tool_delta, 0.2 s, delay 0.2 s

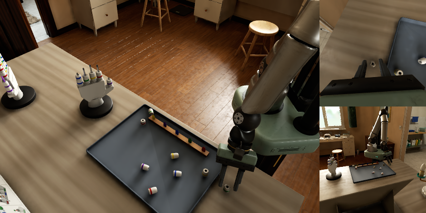R 220 703 356, -15 86 -48, -95 0 30, 36. Base. Camera 743, 0 71 70, 100 -1 0

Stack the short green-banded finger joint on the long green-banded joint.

R492500512500500500500 B500500500
